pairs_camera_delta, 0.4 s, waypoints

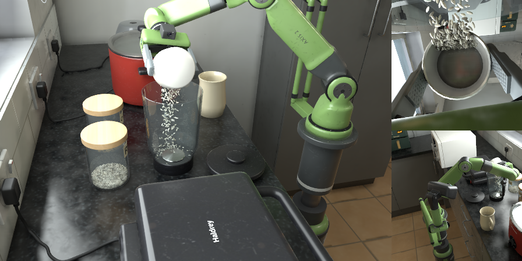R -48 -128 768, 22 68 -70, 95 2 32, 87. Camera 547, 2 -86 -52

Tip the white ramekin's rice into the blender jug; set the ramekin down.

position x=-5 y=-13 z=+7 rotation rx=-13.7 ry=+2.1 rz=-4.8 grip=-10
